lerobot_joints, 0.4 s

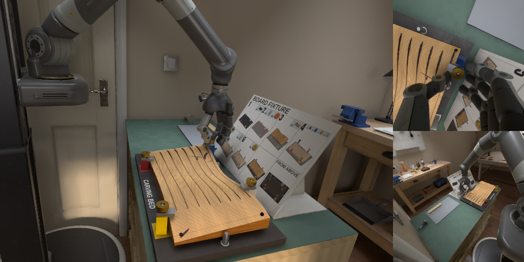R joints 44 44 17 93 -30 53 -41, 563 -315 106, 0 0 -100, 99 12 0, 32, tips 0 -28 175, 30 24 178, 0 27 178, -30 13 175. Torso joints 854. Base. Camera 71 -995 407, 49 81 -32, 87 -49 9
{"j1.pos": 44.4, "j2.pos": 44.0, "j3.pos": 17.0, "j4.pos": 93.1, "j5.pos": -30.5, "j6.pos": 52.9, "j7.pos": -41.2, "grip.pos": 21, "thumb_x.pos": 0.0, "thumb_y.pos": -28.5, "thumb_z.pos": 175.1, "index_x.pos": 30.3, "index_y.pos": 24.2, "index_z.pos": 177.7, "middle_x.pos": 0.0, "middle_y.pos": 27.1, "middle_z.pos": 178.3, "ring_x.pos": -30.3, "ring_y.pos": 12.6, "ring_z.pos": 175.1, "t1.pos": 854.2, "forward.pos": 0.0, "left.pos": 0.0, "turn_left.pos": 0.0}

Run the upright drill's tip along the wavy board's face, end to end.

{"j1.pos": 44.4, "j2.pos": 44.1, "j3.pos": 17.0, "j4.pos": 93.1, "j5.pos": -30.5, "j6.pos": 52.9, "j7.pos": -41.2, "grip.pos": 23, "thumb_x.pos": 0.0, "thumb_y.pos": -29.4, "thumb_z.pos": 176.3, "index_x.pos": 30.3, "index_y.pos": 27.8, "index_z.pos": 178.2, "middle_x.pos": 0.0, "middle_y.pos": 27.8, "middle_z.pos": 178.6, "ring_x.pos": -30.3, "ring_y.pos": 26.6, "ring_z.pos": 178.1, "t1.pos": 854.2, "forward.pos": -0.1, "left.pos": 0.0, "turn_left.pos": 0.0}
